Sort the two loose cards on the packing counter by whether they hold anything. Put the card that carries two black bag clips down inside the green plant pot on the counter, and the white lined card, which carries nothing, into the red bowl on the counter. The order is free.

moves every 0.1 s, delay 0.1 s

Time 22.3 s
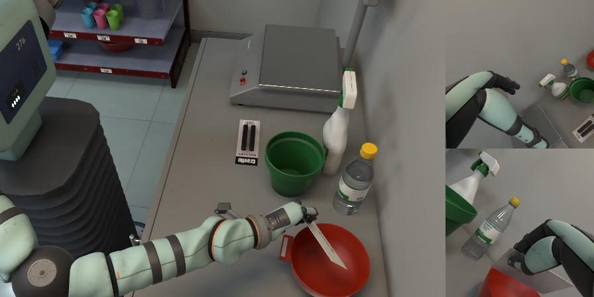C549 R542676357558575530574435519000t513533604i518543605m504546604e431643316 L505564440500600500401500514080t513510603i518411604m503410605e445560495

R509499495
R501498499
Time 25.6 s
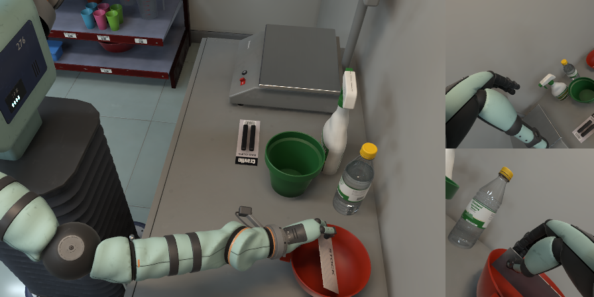C549 R549685354558577528580440501009t513528604i517549605m504551605e435647327 L505564441500600500401500514080t513510603i518411604m503410605e445560495

hold
hold
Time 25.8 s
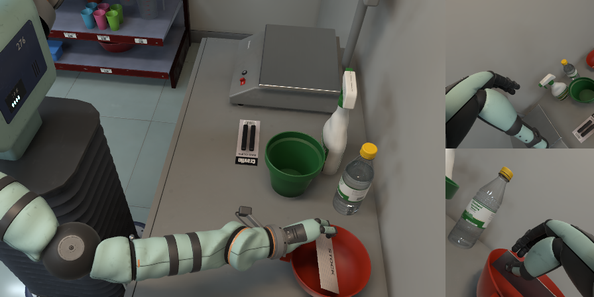C549 R549685354558577528580440501018t513524604i517555605m504555605e435647327 L505564441500600500401500514080t513510603i518411604m503410605e445560495

hold
R497498501
R493498500m499501500
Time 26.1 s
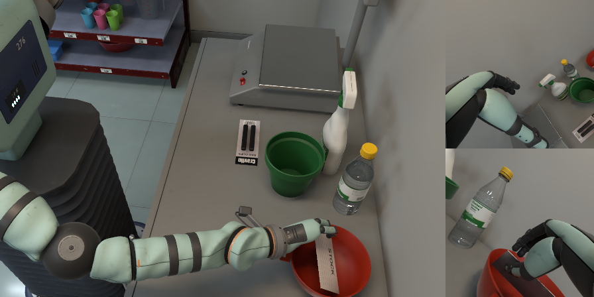C549 R549685354558577528580440501019t513524604i517556606m504555605e435647327 L505564441500600500401500514080t513510603i518411604m503410605e445560495

R488496499
R485494498
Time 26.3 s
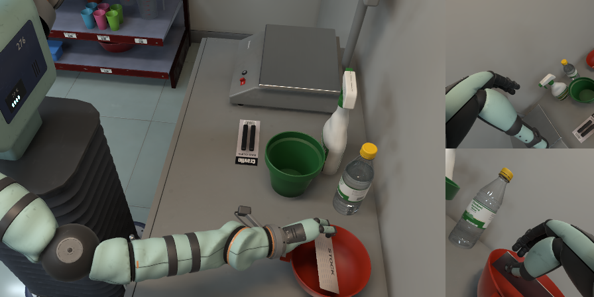C549 R548685353558577528580440501019t513523604i517556606m504555605e434648326 L505564441500600500401500514080t513510603i518411604m503410605e445560495

R484491497
R487481498
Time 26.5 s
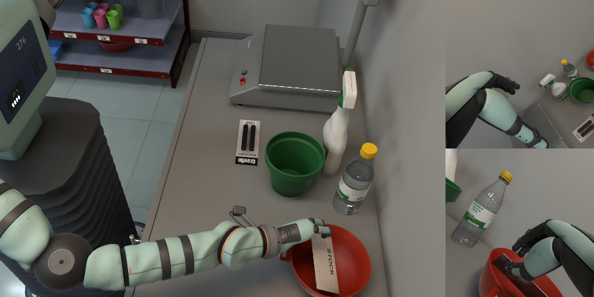C549 R545684353558577528580440501020t513523604i517556606m503556605e431651323 L505564441500600500401500514080t513510603i518411604m503410605e445560495

R492472499
R495474500
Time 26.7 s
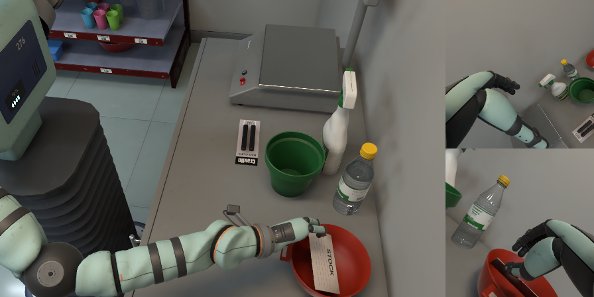C549 R542680352558577528580440501020t513523604i517556606m503556605e428652320 L505564440500600500401500514080t513510603i518411604m503410605e445560495

R496482501
R498490501
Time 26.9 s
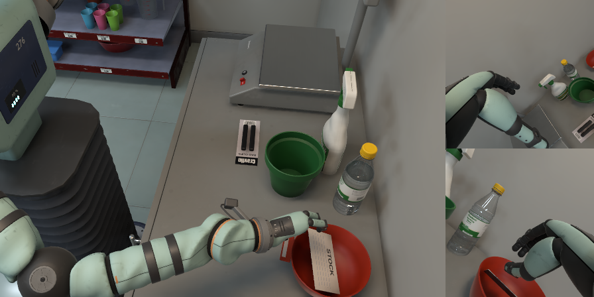C549 R541675352558577528580440501020t513523604i517556606m503556605e427651317 L505564440500600500401500514080t513510603i518411604m503410605e445560495

hold
hold
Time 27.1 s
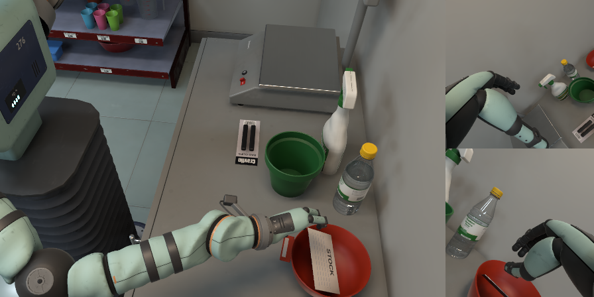C549 R541673352558577528580440501020t513523604i517556606m503556605e427650317 L505564441500600500401500514080t513510603i518411604m503410605e445560495

hold
R497488504499500502500t500494500i500505500m500505500
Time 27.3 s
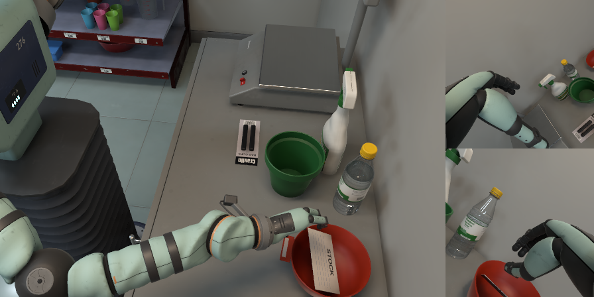C549 R541673352558577528580440501020t513523604i517556606m503556605e427650316 L505564440500600500401500514080t513510603i518411604m503410605e445560495

R496479510498501504500t500489500i500511500m500511500
R491482526498502507500t500484500i500515500m500515500e507496506
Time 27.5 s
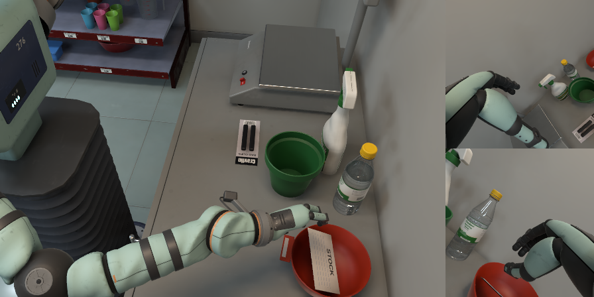C549 R541670353556578527581441502025t513521604i518558606m503558605e428649316 L505564440500600500401500514080t513510603i518411604m503410605e445560495

R486489541497503509500e509503514
R484493547496503508500e510506520
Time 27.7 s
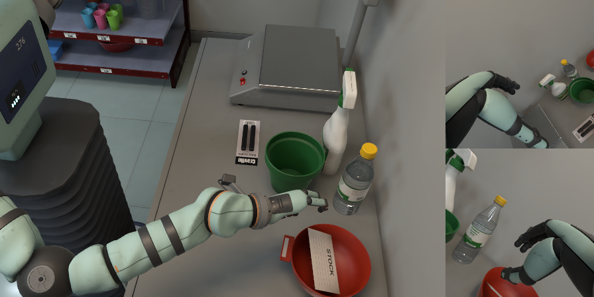C549 R538667360552582525585447501044t513511604i518568606m503568606e429648317 L505564440500600500401500514080t513510603i518411604m503410605e445560495

R484496548497503508500
R484497548497503508500
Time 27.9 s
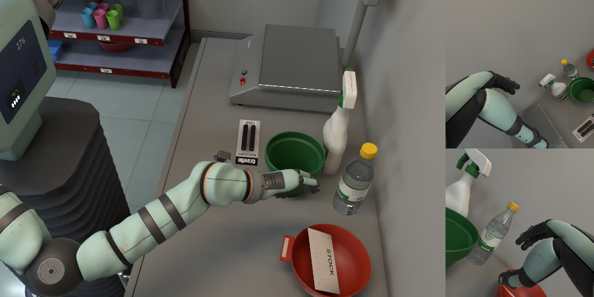C549 R535666371547586522588452500052t513507604i518571606m503571605e431650321 L505564441500600500401500514080t513510603i518411604m503410605e445560495

R484498548496502508500
R484498547496502508500
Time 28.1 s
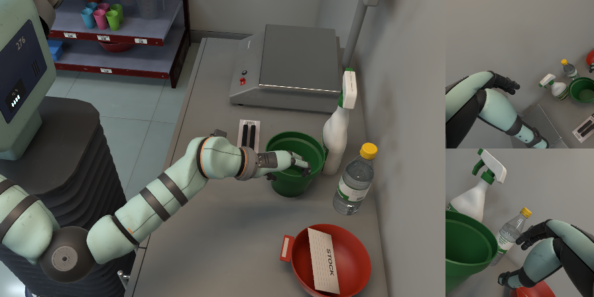C549 R532666381542589519590457499052t513506604i518572606m503572605e433651327 L505564441500600500401500514080t513510603i518411604m503410605e445560495

R484498547497503508500
R484498548497503509500e514497537
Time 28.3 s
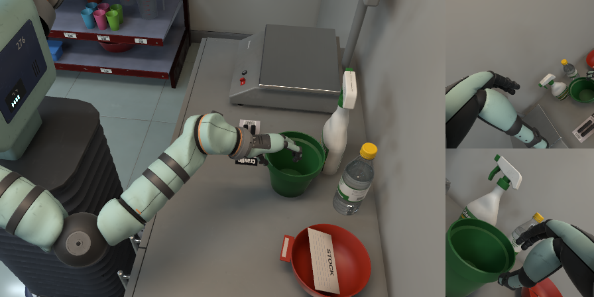C549 R528666392537592516593463498053t513506604i518572606m503572605e436652334 L505564441500600500401500514080t513510603i518411604m503410605e445560495

R484498548497503509500e513494539
R484502547497503508500e510494542
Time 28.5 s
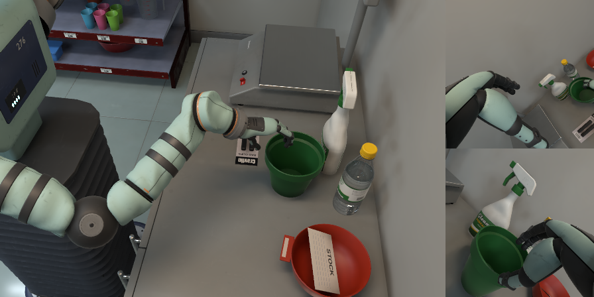C549 R525666403531594513595469497053t513506604i518572606m503572605e439652342 L505564441500600500401500514080t513510603i518411604m503410605e445560495

R484505546496503509500
R485512543496503510500
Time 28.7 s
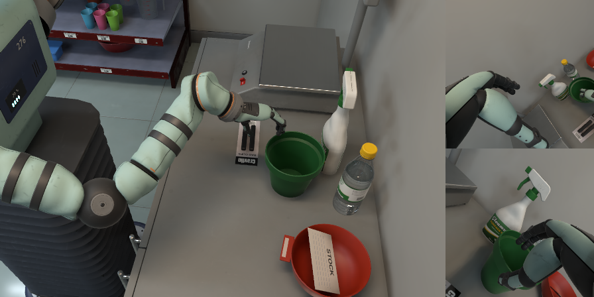C549 R521667413525596510597476495053t513506604i518572606m503572605e441651351 L505564441500600500401500514080t513510603i518411604m503410605e445560495

R486520540496503509500
R489530533497503509500e501491534
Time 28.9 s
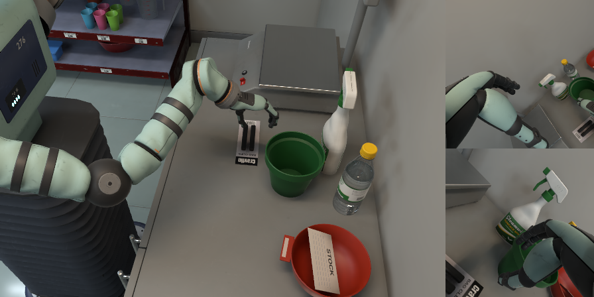C549 R518671423517598506598483493053t513506604i518572606m503572605e442649362 L505564441500600500401500514080t513510603i518411604m503410605e445560495

R492538524497503509500e503485525
R495540513497502507500e504484518
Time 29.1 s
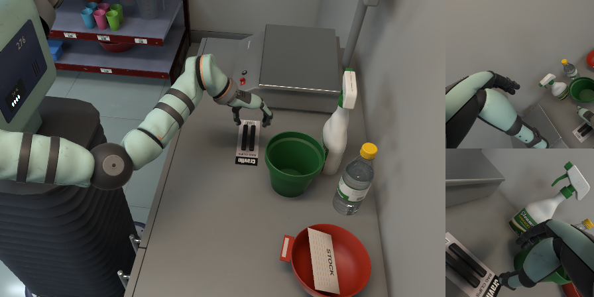C549 R516679430510599503599490492053t513506604i518572606m503572605e442648370 L505564441500600500401500514080t513510603i518411604m503410605e445560495

R498537505498502506500e502485514
R499528500499501504500e501490512
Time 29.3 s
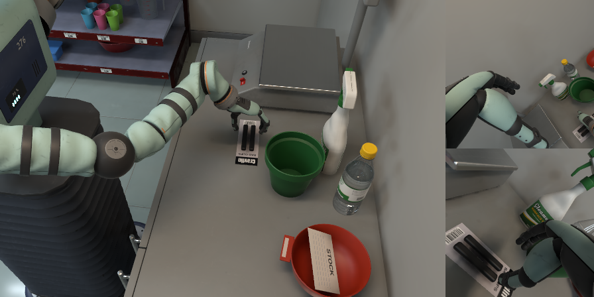C549 R515689432505600500599495490053t513506604i518572606m503572605e443644374 L505564441500600500401500514080t513510603i518411604m503410605e445560495

R499517498500501502500e500494508
R499507499e500496505
